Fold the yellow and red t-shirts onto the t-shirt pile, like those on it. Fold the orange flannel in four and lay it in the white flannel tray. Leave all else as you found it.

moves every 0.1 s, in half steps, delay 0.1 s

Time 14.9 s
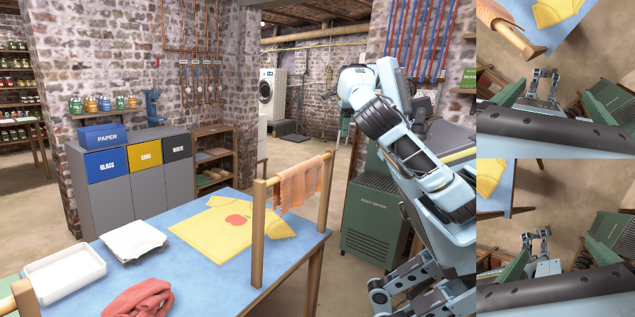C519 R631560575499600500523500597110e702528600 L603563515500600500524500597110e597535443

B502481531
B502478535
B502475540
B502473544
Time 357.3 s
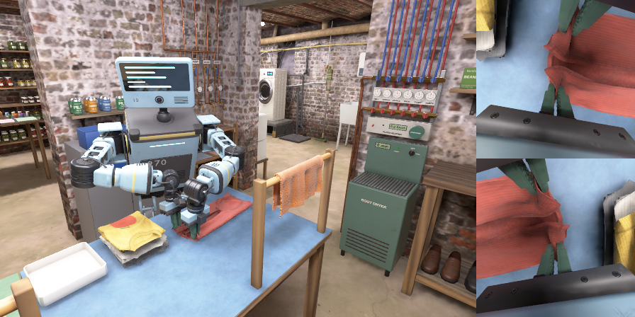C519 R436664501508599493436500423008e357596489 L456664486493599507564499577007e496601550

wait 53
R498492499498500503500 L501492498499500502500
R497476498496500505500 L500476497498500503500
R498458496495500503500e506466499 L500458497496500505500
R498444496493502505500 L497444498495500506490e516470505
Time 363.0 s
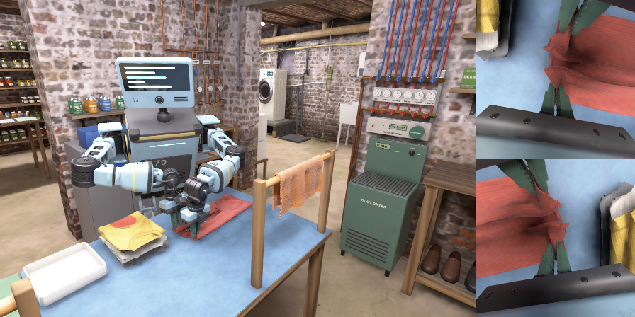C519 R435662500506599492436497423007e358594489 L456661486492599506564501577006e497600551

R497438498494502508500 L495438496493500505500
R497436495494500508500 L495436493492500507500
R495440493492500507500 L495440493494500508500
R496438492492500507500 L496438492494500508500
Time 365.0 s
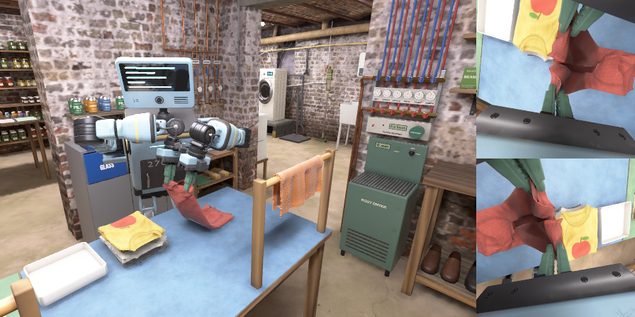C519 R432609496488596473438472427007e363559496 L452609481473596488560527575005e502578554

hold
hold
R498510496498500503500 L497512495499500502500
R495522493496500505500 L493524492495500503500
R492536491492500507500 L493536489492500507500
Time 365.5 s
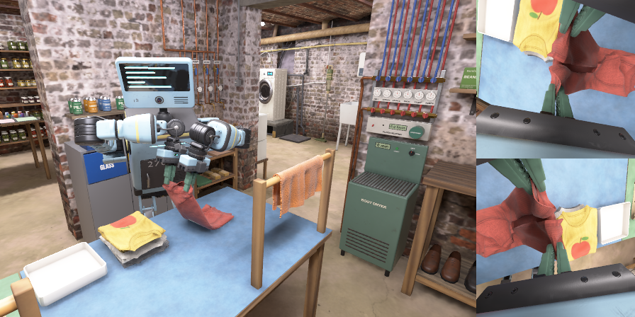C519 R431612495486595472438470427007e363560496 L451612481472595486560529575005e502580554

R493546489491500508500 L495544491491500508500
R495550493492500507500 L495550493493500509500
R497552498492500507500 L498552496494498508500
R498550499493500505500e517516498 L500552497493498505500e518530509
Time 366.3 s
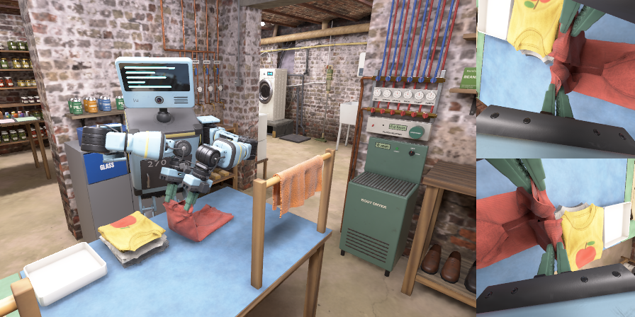C519 R432630495479591464441459431007e369566495 L452629481464591478556540572005e509592558

R531500542 L532500543502500497500
R532500543502500497500 L532500543505500497500
R532500543504500498500 L533500542
R533504542505500497500 L533502542504502498500
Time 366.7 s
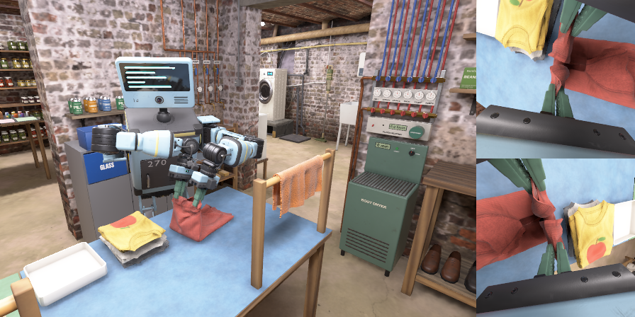C519 R439630504481592466440461430007e377567498 L459630490466592480557537573005e517593564

R533506542504500495500e533500516 L533506542504502495500
R531512542504500495500 L532512540504500495500
R530514539 L531514542505500497500e526498531
R531516538502500497500 L530516539e527498534
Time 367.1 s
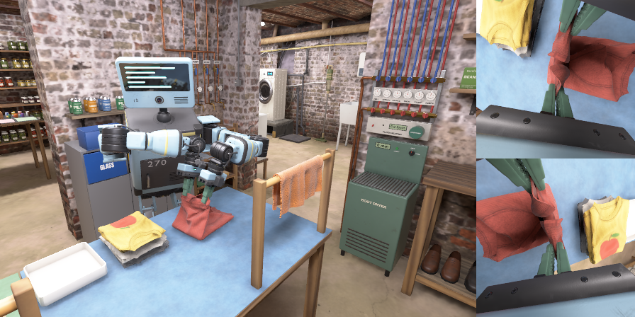C519 R447632515483593468439465429007e386568502 L467632501469594483559533574005e526593574

R530518539505500497500 L531518538502500497500
R530522539505500497500 L530522539504500495500
R529524538504498495500 L529524538504500495500
R527528537504498495500 L528528535505500497500
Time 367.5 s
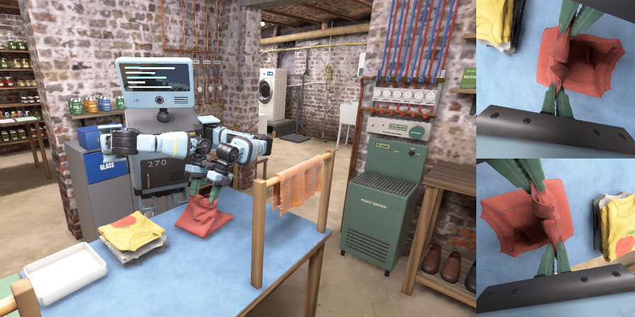C519 R453637523486595471439469427007e393572505 L473637509472595485559529575005e531594581

R527530534502500497500 L527532534
R525534533502500497500 L525536533502502497500
R523536529504500495500 L522536530504500495500
R517532521 L517530524
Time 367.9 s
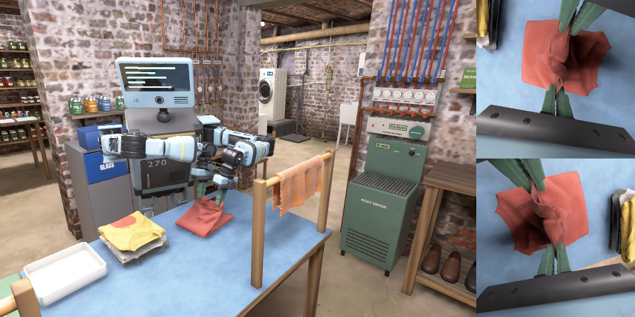C519 R459644531489596474438472427007e399577508 L479644516474596488560526575005e534598588

R510522516e513506510 L512522514501500498500
R507510508501500498500 L507512508
hold
hold
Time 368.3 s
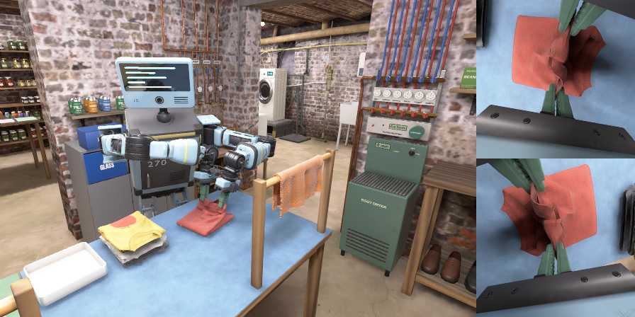C519 R461647533489596474438473427007e401578510 L481647519475596489561525576005e535599590

hold
hold
R502508504 L503506502
R505516507 L506516505
R508526509 L508526509
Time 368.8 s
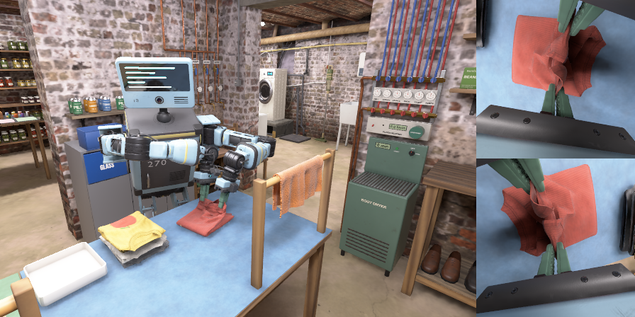C519 R461648533489596474438474427007e401579510 L481648519475596489561525576005e535599590

R508532512 L508532512
R507536511e511534506 L507536511e504508511
R507536508e504542501 L505538507
R503530502e504536501 L503530502
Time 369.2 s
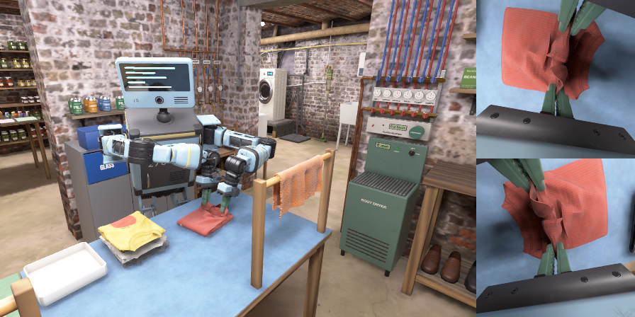C519 R462656535489596474438473427007e404587511 L483655521475596489561525576005e536602593

R502522501 L502522501
L500512503
R500502500
hold
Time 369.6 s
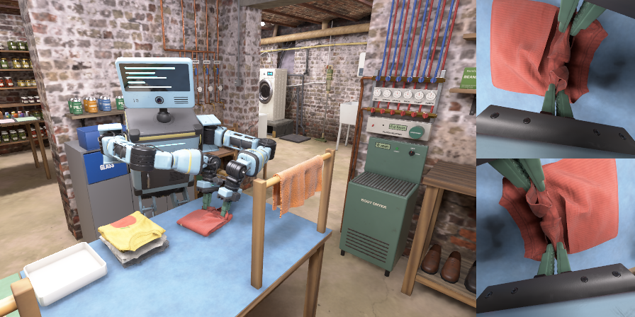C519 R463659535489596474438473427007e404589511 L483659521474596488561525576005e536603594

R500502500
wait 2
R500500500500500500505 L500500500501500498510
R500500500501500498515 L500500500501500498517
L501500498501500498500
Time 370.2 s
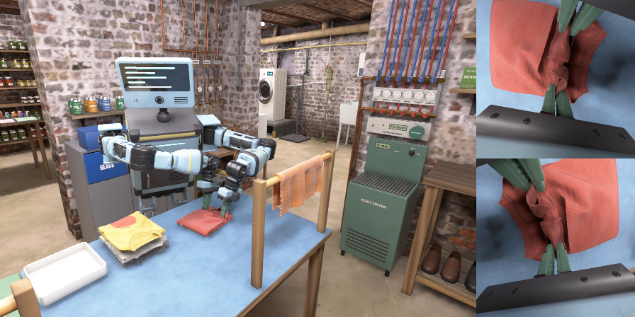C519 R463660536489596474438473427007e404589512 L483659521475596489561525576008e536603594

R500498500501500498516 L501498498503500500516
R500498500504500498500 L500498500504500498500
R500498500504500498509 L500498500502500497509
hold
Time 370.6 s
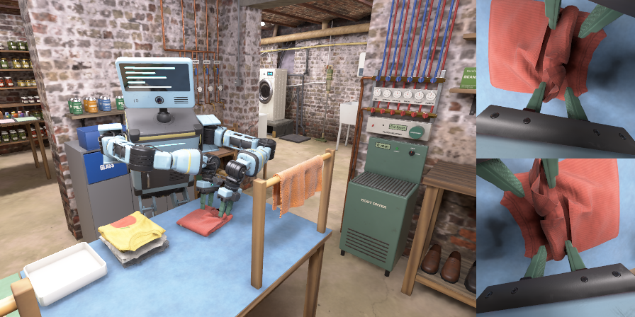C519 R463659536491597476437475426037e403589511 L483659521476597491561523576037e536603593

hold
L500500500
hold
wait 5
R507500508505498494500 L508500509505502494500
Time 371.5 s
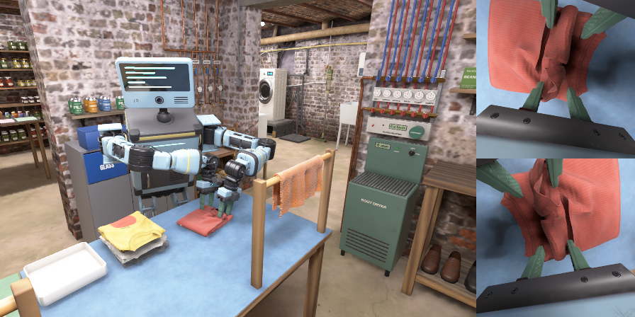C519 R463659536491597477437476426045e403589510 L483659521477597491561522576044e536603592

R515498520512498489500 L515500520510502490500
R522498530515500484500 L520498529517500485500
R525494535519500482500 L525494535521500481500
R524484531519498482500 L524482531518502481500
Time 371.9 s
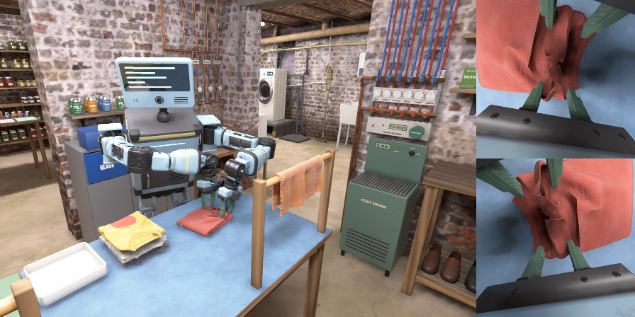C519 R466659540499599484436486424045e402591509 L486659525484599498563512577044e536601592

R517472521514498486500 L518470522514502486500
R505458504 L502458504
R492448488e486466489 L489450488
R480450477 L481450475
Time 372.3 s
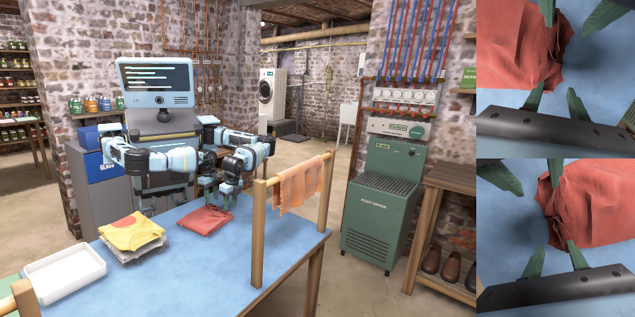C519 R469653544509599494436500423045e399591507 L489652529494599508564498577044e535597590

R475458467 L476456469
R471470459 L470470461e473480453
R468480457501500498500 L466482455503500500503
R465488454504500498500 L465486454502500497500
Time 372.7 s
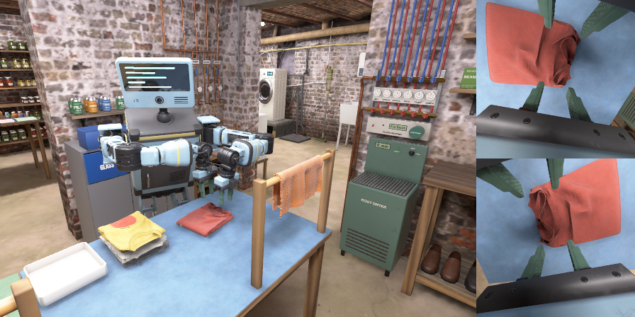C519 R464643537509599493436501423045e392585502 L484643523494599508564497577044e531592582

R463490453504500498503 L462490455502500497500
R464490456 L463490453
R465490454501500498500 L465490454501500498500
R465492454501500498500 L465492454
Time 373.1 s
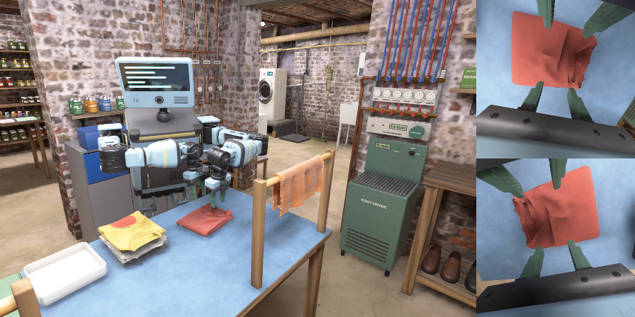C519 R455640526511599496436503423048e378585495 L475640511496599511564495577047e520591567

R463494453501500498500 L463492453501500498500
R463494453501500498500e448494482 L463492453501500498500e451486459
R466492455 L465494454
R473494463501500498500 L471496462501500498500
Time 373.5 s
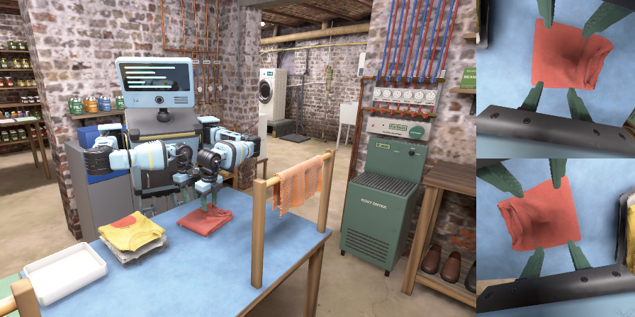C519 R448639516512599497437505423048e369585491 L468639502497599512564493577047e512589560

R480496474 L480496474
R490498487 L490498487
R497500498
hold
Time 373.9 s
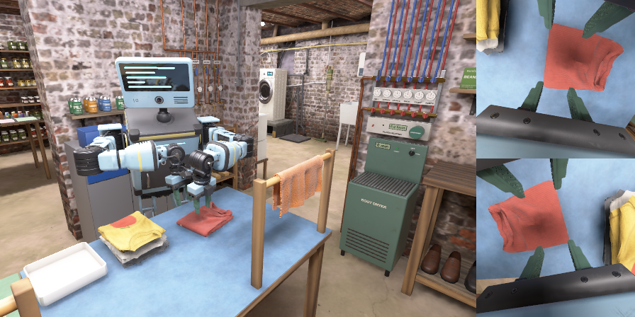C519 R443638510513599497437506423048e362585490 L463638496497599513564492576047e505588555

R500500500
R498500499 L499502502498500499497
R494500498503500500500 L500506510497500500500
R487500497504498498500 L499514520493500502491
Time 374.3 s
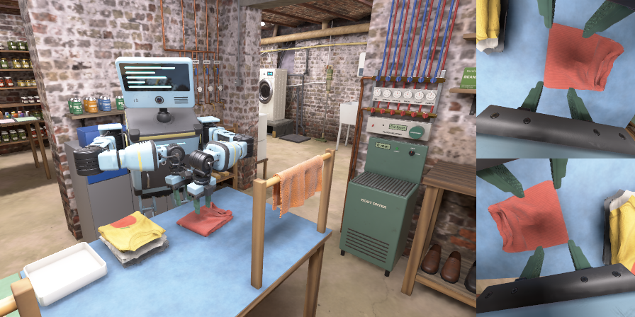C519 R443638510513599497437506423048e362585490 L463638496498599512564492576046e505588555

R481500495504498495500 L500522533489498504500
R477500494505498494500 L499530543486496504492
R474500495506496492500 L500534546485496506500
R475500496506496492500 L498534544484498508491
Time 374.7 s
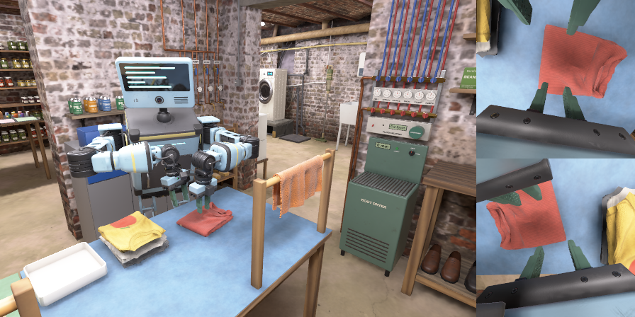C519 R439638509516599501438511422048e356586489 L463643503495600504563500578029e514592561

R482500496508498493500 L501536541482498506500e544516545
R490500497508498493500 L502540540483496505500e538516543
L504544537e527526534
R498500499501498498500 L505546535e519528528
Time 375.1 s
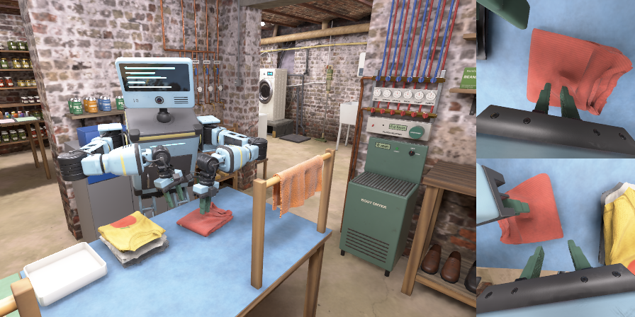C519 R435638508521597506441518422048e348589488 L463651512491599491561513579020e523596571

R500500500 L514540537e521522532
L522528540e526512538
L531516545500500500500e531504545
L536506549
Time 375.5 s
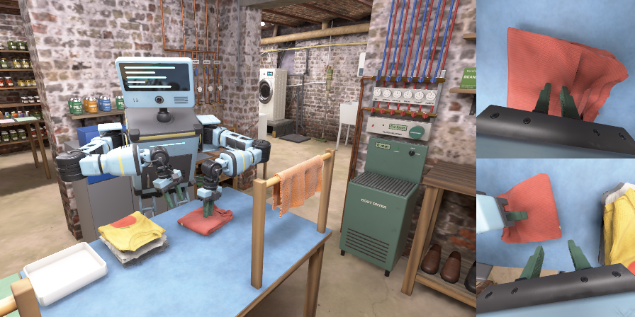C519 R435638508522597507441519421048e348589488 L467660522490599490560514579020e530601581

L538502548
L537500547
L537502547
L536498544500500500503
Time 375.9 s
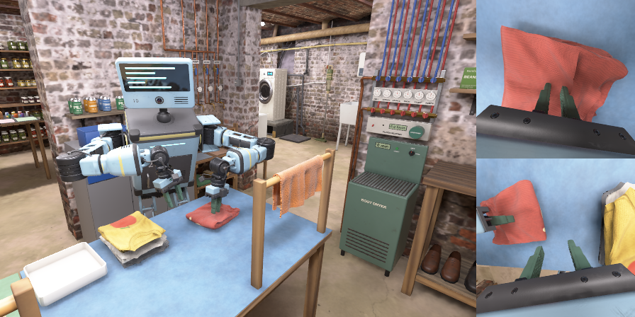C519 R435638508522597507441519421048e348589488 L474660531490599490560514579020e535601590

L534482532503500500500
L526464515507500498505
L513454493510500497500
L503452474512502497505
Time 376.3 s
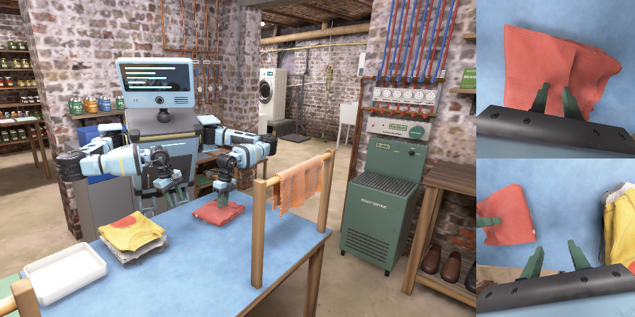C519 R435638508522597507441519421048e348589488 L481656538491599492560512579027e539599599

L496456463514502496500e481470447
L492462458512500494505
L489472453511500496500
R502502501 L486482450511500496500
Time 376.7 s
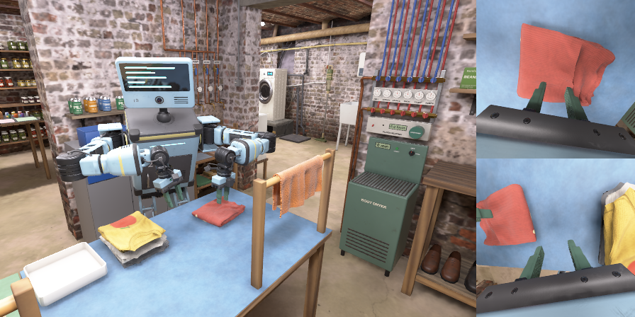C519 R435638508522597507441519421048e348589488 L481646531494600501561503579037e535593589

R504506501 L483492448511500493500
R506510499 L480500448512500492504
R507512501 L477502449511500493500
R509514502 L475502447508500493500
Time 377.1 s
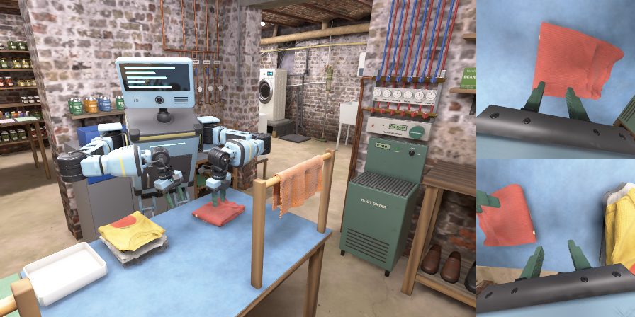C519 R436640508522597507441519421048e349590488 L477644518499599511561492579041e524591571

R509518502 L474504449507500495500
R510518500 L474506449507500495504
R510516500 L474508449505500494500e443494450
R512516502 L473508450505502494500
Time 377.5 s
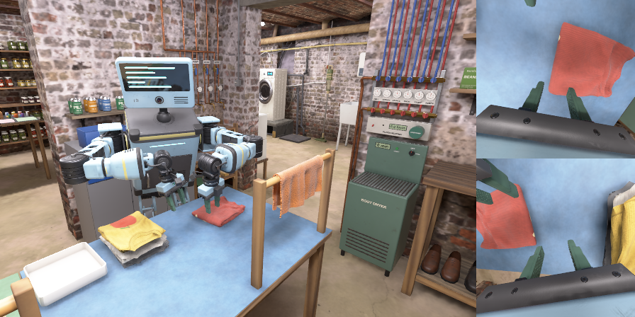C519 R438643509522597507441519421048e350592488 L472645508502599516561485578045e515591562

R512518502 L473508450505502497500
R509518502 L474510452505500497500
R507514501e507500501 L480510461504500495500
R506510499 L484508472502500497503
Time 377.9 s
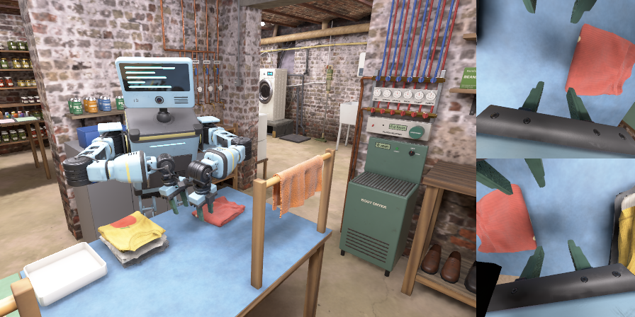C519 R440647509522597507441519421048e353594488 L465647496506597521561479577045e498591551

R504504501 L491504485
hold
hold
hold
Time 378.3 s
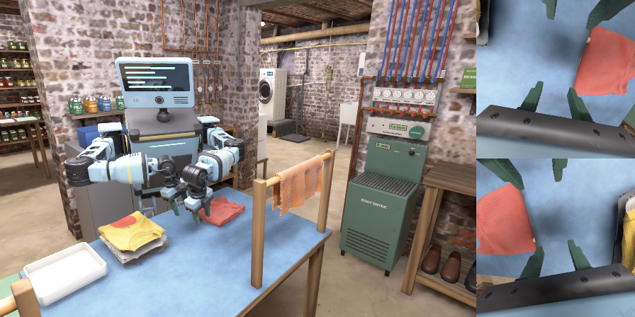C519 R441648509522597507441519421048e353594488 L464648494507597522560478577048e496592550

hold
hold
R507500508 L507500508
R514502518 L515502517
R522504527 L523504529
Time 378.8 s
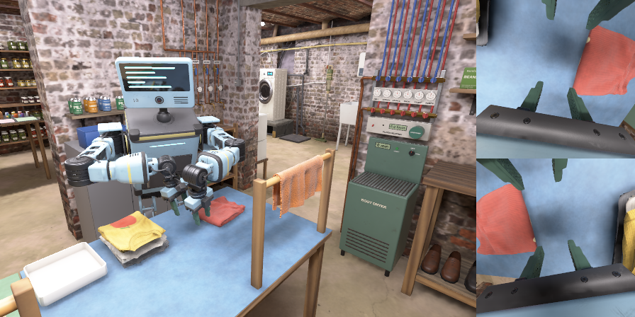C519 R442648510522597507441519421048e355594488 L464648495507597522560478577048e498592551

R528506535 L527506534
R530506539500502500500 L529506538
R529508538 L529508538e543496529
R529510538 L529510538
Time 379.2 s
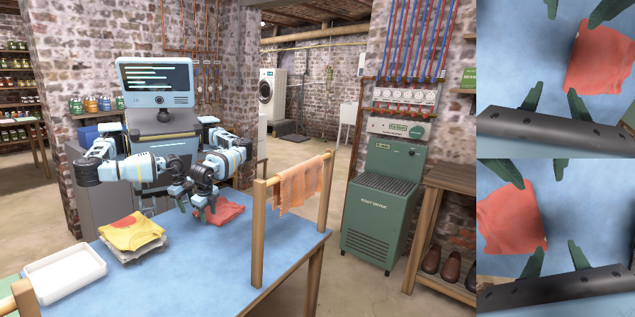C519 R447649517522597507441519422048e361595489 L469649501507597522560478577048e506593555

R527512537 L527512534500502500500
R524520531 L523520529
R520530523e527510508 L518530522
R510538513 L510540513
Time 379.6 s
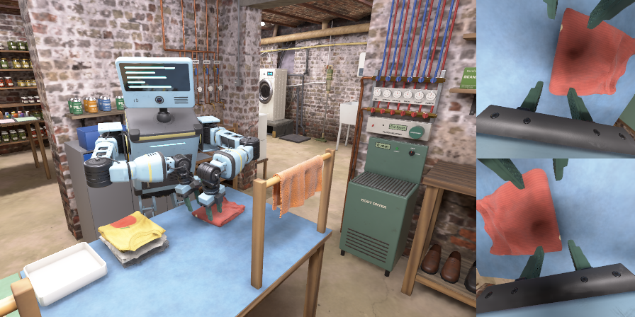C519 R453653526522597507441519422048e371597492 L476653509507597522561478576048e515594562

R502542504 L503544505
R500538500 L500538500
R500528500 L498526499
R500514500 L498514499
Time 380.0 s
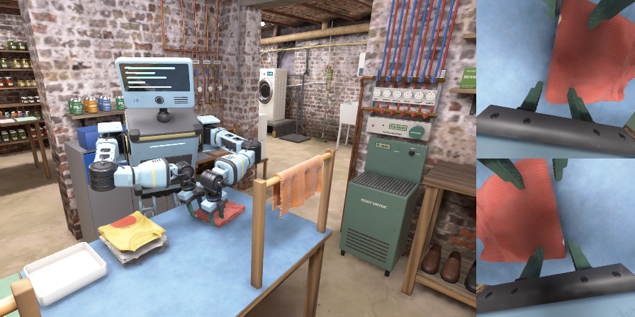C519 R454661527522597507441519422048e371601492 L477661511507597522561478576048e515598563

hold
hold
R498502499 L500502500
R500506500 L500506500
hold
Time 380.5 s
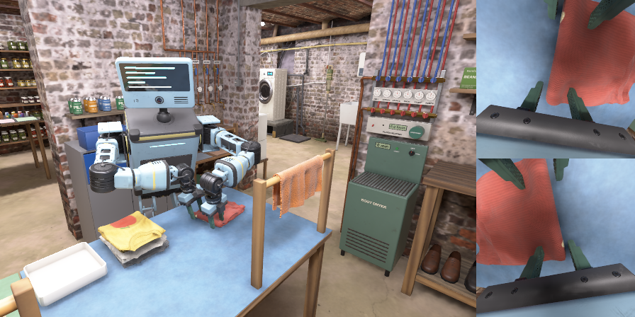C519 R454663526522597507441519422048e371602493 L477663510507597522561478576049e515599562

hold
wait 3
R500502497
hold
R500502500
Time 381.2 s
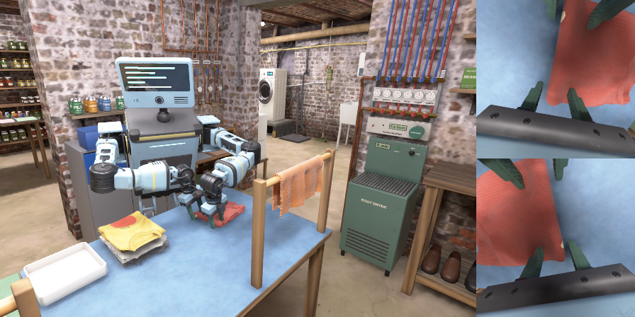C519 R454664526522597507441519422047e371603493 L477663510507597522561479576048e515599562

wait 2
R500502500502500501496 L502502501502500501496
hold
L500502500500500500496
hold
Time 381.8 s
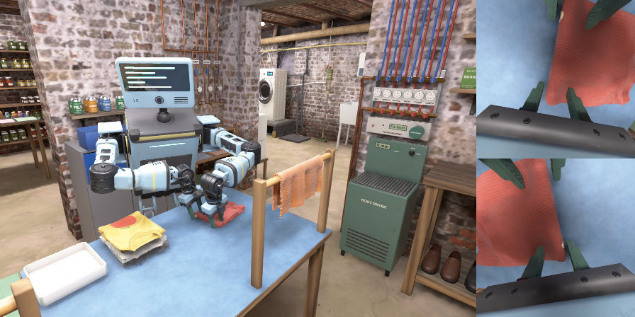C519 R454664526522597507441519422044e371603493 L477663510507597522561478576044e515599562

R500500500500500500496 L500502500500500500496
L500500500
L500500500500500500497
hold
